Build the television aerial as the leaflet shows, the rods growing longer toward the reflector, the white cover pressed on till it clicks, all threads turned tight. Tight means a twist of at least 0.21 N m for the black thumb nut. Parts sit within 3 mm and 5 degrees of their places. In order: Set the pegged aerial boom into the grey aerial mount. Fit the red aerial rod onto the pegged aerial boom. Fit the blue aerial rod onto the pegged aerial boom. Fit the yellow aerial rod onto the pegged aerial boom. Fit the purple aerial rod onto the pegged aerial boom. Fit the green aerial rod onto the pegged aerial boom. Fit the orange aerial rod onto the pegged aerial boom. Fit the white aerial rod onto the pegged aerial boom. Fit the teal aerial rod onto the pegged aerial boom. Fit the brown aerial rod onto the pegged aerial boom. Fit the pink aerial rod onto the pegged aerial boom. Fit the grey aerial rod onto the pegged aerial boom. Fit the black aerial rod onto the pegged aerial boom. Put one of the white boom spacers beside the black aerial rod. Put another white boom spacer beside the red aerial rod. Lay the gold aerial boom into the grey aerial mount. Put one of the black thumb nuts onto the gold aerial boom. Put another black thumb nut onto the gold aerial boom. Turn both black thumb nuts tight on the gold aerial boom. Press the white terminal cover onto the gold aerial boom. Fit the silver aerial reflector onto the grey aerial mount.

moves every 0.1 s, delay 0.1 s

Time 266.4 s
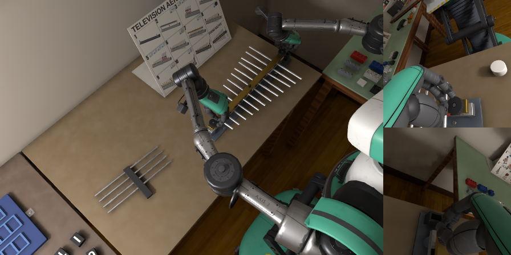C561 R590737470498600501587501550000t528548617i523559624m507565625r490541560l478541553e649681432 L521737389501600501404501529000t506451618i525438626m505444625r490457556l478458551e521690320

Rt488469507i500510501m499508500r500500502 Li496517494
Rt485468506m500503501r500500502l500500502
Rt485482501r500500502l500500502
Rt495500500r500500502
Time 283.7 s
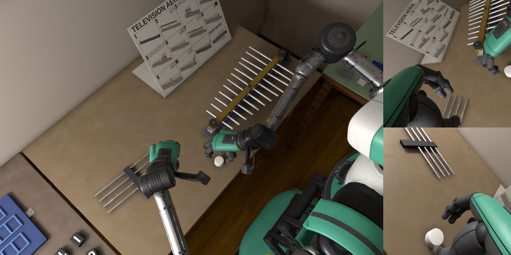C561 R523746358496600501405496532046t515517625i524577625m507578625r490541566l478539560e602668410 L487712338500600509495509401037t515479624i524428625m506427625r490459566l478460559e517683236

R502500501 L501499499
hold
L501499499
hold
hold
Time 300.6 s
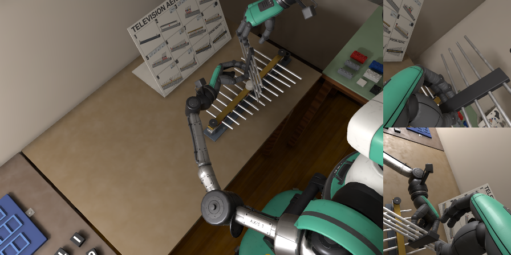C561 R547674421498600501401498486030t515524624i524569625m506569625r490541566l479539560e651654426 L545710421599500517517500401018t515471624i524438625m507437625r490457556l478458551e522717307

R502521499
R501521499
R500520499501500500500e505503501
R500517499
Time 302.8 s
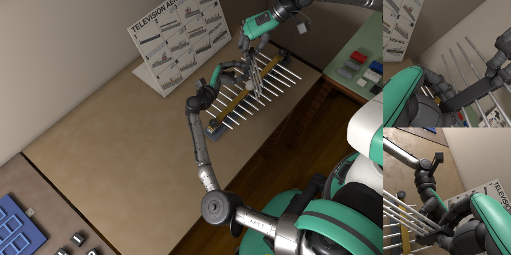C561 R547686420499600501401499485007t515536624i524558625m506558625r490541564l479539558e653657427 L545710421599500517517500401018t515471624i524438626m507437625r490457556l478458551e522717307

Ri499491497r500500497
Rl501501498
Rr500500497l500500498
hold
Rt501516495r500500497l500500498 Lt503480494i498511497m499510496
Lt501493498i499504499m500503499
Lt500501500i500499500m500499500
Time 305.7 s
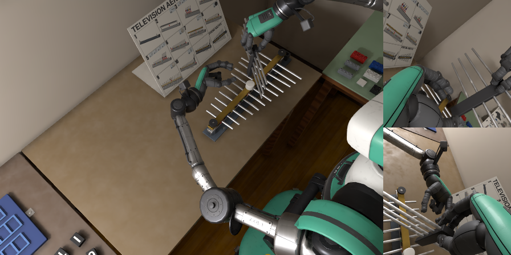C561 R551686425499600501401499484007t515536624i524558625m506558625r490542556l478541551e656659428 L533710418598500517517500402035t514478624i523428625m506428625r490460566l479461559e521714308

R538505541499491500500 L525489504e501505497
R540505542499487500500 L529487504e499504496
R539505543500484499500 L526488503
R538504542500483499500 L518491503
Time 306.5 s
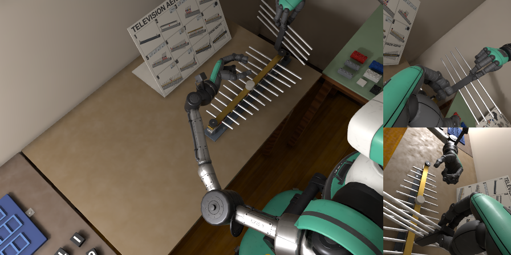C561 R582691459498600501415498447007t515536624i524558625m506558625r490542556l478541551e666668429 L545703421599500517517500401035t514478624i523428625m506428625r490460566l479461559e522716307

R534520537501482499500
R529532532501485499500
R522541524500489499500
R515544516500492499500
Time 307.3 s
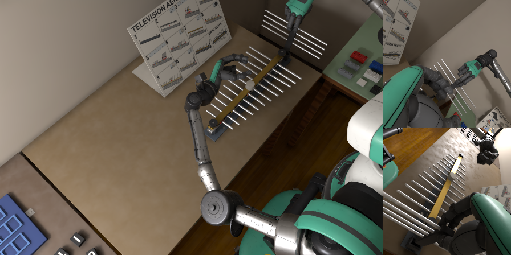C561 R598714477498600501433500426007t515536624i524557625m506558625r490542556l478541551e660675431 L545704421599500517517500401035t514478624i523428625m506428625r490460566l479461559e522716307

hold
hold
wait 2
R499499499
hold
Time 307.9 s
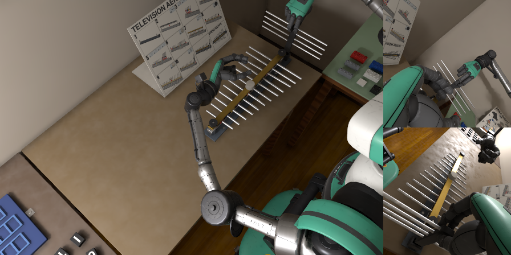C561 R598715478499600502433500426007t515536624i524557625m506558625r490542556l478541551e660675431 L545703421599500517517500401035t514478624i523428625m506428625r490460566l479461559e522716307

hold
R500499500
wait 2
R501501499
R501503499
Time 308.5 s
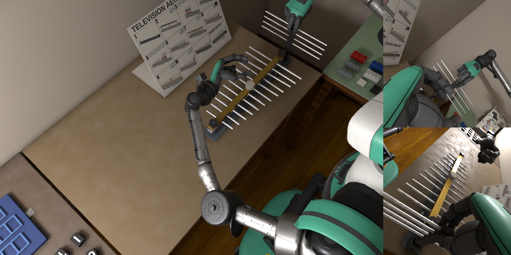C561 R598715477499600502433500426007t515536624i524557625m506558625r490542556l478541551e660675431 L545703421599500517517500401035t514478624i523428625m506428625r490460566l479461559e522716307

R500505499
R500505499
R500504499
R501504500
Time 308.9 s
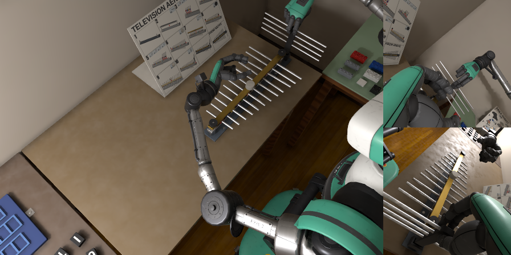C561 R598717477499600502433500426007t515536624i524557625m506558625r490542556l478541551e661676431 L545703421599500517517500401035t514478624i523428625m506428625r490460566l479461559e522716307

R500504500e500498500
R500505500
R500504500
R500504500
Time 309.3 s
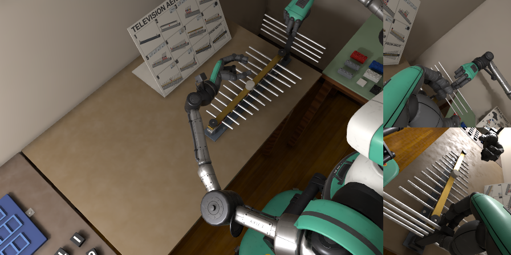C561 R598719477499600502433500426007t515536624i524557625m506558625r490542556l478541551e661676431 L545704421599500517517500401035t514478624i523428625m506428625r490460566l479461559e522716307

hold
R500501499
hold
hold
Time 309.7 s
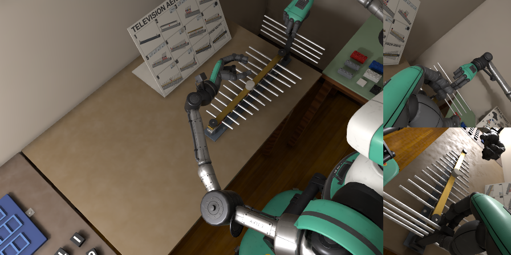C561 R598720477499600502433500426007t515536624i524557625m506558625r490542556l478541551e661676431 L545703421599500517517500401035t514478624i523428625m506428625r490460566l479461559e522716307

hold
R501503500
R501506500
R500509500
R500509499
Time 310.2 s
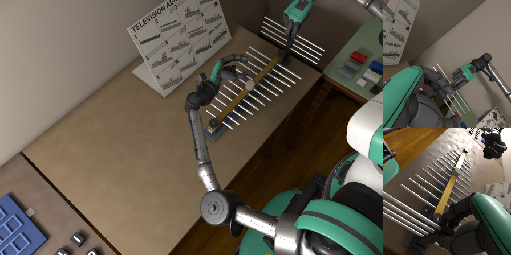C561 R598721477499600502433500426007t515536624i524557625m506558625r490542556l478541551e661677431 L545703421599500517517500401035t514478624i523428625m506428625r490460566l479461559e522716307

R500508499
R500506500
R500504500
R500503499
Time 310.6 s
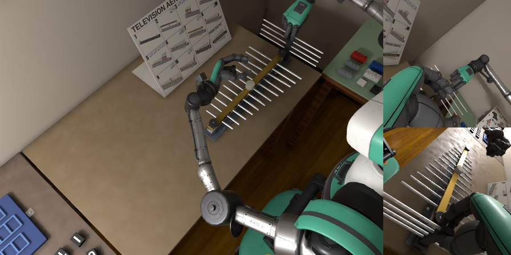C561 R598725477499600502433500426007t515536624i524557625m506558625r490542556l478541551e661678431 L545703421599500517517500401035t514478624i523428625m506428625r490460566l479461559e522716307

Rt502516494i498491496r500501500
hold
hold
hold
Rt502512496i498493498m500494498 L495501492m500499500
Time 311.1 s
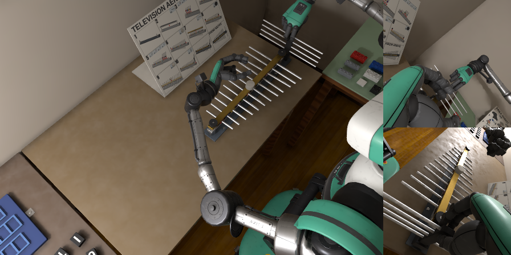C561 R598726477499600502433500426007t515536624i524557625m506558625r490543556l478541551e661678431 L545703420599500517517500401035t514478624i523428625m506428625r490460566l479461559e522716307

Rt501504499i499498499m500498499 L489503482500500502500
Rt500499500i500501500m500501500 L483504474498495509500
Rt500499500i501501500m500502500 L482502470497489517500
Rt500499500i501502500m500502500 L484500469495484523500e472475445
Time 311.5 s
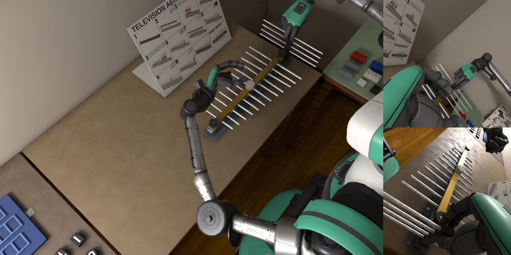C561 R598726477499600502433500426010t515534624i524558625m506559625r490543556l478541551e661678431 L541705413597508522522500402036t514478624i523428625m506427625r490460566l479461559e519717300

R501499500t500498500i500503500m500503500 L486500471493482527500
R501496500t500494500i500506500m500506500r500499501l500499501 L488500474490481529500
R500492500t500493500i500507500m500507500r500498504l501498503 L490500475488481528500
R500485500r500499503l501498505 L491499477486481527500
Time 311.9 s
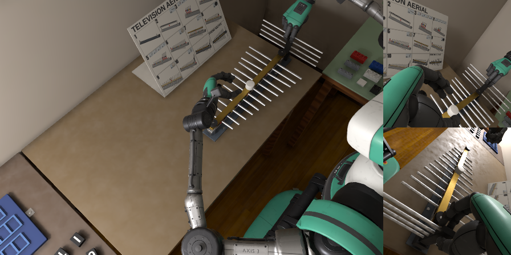C561 R598725477499600502433500426018t515530624i524563625m506564625r490542557l478541552e661678431 L535707403579545542545503411036t514478624i523428625m506427625r490460566l479461559e508703279

R500479500m500503500r500499507 L491500478485480526500
R500475500i500502500 L490500480483480526500
R501474499l500500502 L490500481481480525500
R507479494r500500502 L490500481479480523500
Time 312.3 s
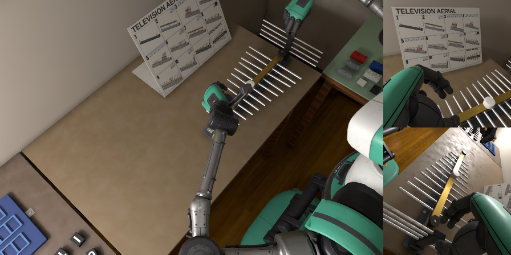C561 R598718477499600502433500426026t515526624i524567625m506568625r490540563l479539556e661676431 L531708395550574546564505424036t514478624i523428625m506427625r490460566l479461559e506685270

R515483488r500500502l500500502 L491501481478480522500
R524483480e535498493 L490502480476480521500
R528480476l500500502e539499490 L489502479475480519500
R525482477e533501490 L487503477477482515500
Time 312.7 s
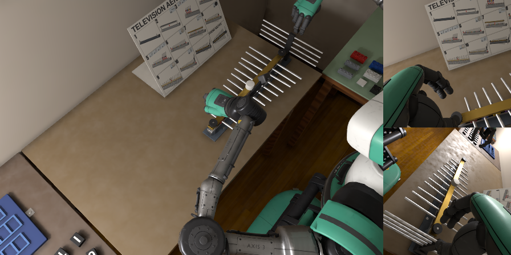C561 R605709471499600502433501426027t515526624i524568625m506568625r490540566l479539558e669675429 L524710385508596527583508445036t514478624i523428625m506427625r490460566l479461559e506676279

R519488483e523502493 L487504476480485511500
R509493491 L487504478487491507500
L489504482
R500499499 L493504488
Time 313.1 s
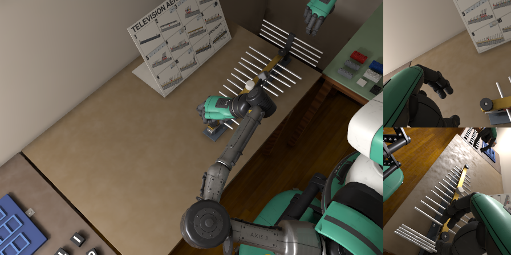C561 R611705466499600502433500426027t515526624i524568625m506568625r490540566l478539559e679675426 L518711375492600506591510459036t514478624i523428625m506427625r490460566l479461559e507670286

hold
hold
hold
hold
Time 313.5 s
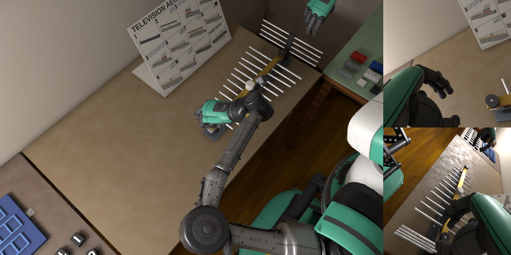C561 R611705466499600501433500426027t515526624i524568625m506568625r490540566l478539559e679675426 L517712373492600505591509459036t514478624i523428625m506427625r490460566l479461559e507671283

hold
hold
hold
R500500500
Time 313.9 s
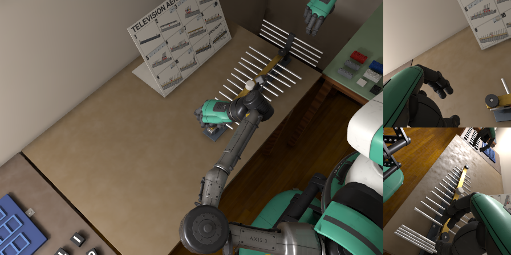C561 R611705466499600501433500426027t515526624i524568625m506568625r490540566l478539559e679675426 L517712373492600505591509459036t514478624i523428625m506427625r490460566l479461559e507671283

hold
hold
hold
hold
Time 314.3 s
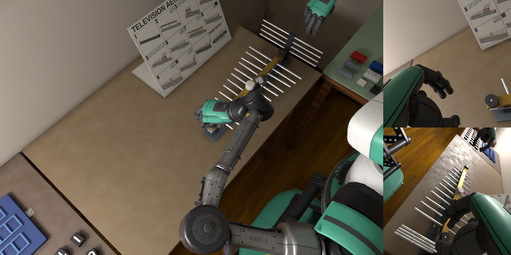C561 R611705466499600501433500426027t515526624i524568625m506568625r490540566l478539559e679675426 L517712373492600505591509459036t514478624i523428625m506427625r490460566l479461559e507671283

done
